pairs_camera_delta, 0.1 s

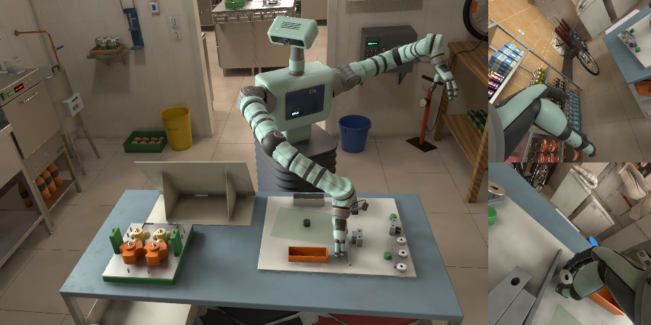R 324 296 1331, 8 85 53, -32 52 -79, 23, tips 13 22 104, 20 58 105, 5 58 105. L 795 -277 1593, 8 85 52, -37 -46 81, 81, tips 13 10 103, 18 -89 104, 3 -89 105. Base. Camera 1003, -9 -85 -53

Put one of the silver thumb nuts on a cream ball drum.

R: position x=+0 y=+0 z=+0 grip=-15 thumb thumb_x=+1 thumb_y=+11 thumb_z=-3 index index_x=-1 index_y=-5 index_z=-2 middle middle_x=+0 middle_y=-6 middle_z=-2 | L: position x=+0 y=+0 z=+0 rotation rx=+0.1 ry=+0.0 rz=+0.0 thumb thumb_x=+0 thumb_y=+0 thumb_z=+0 | base forward=+0 left=+0 turn_left=+0.0
